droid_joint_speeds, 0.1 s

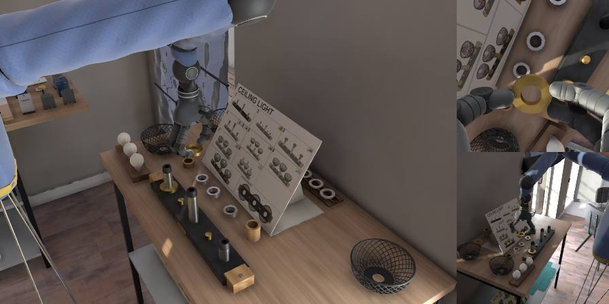R joints 105 24 -121 116 -62 1 -23, 652 -58 142, 1 1 -100, -93 -37 -2, 43, tips 0 -36 159, 15 30 160, -15 30 160. Torso joints 828. Base. Camera 179 -1085 877, 42 72 -55, 86 -51 -2

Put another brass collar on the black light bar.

[0.14, 0.43, -0.06, 0.39, -0.04, -0.07, 0.49, 0.82, 0.000, 0.000, 0.000, 0.000, 0.000, 0.000, 0.000, 0.000, 0.000, -0.003, 0.000, 0.000, 0.00]
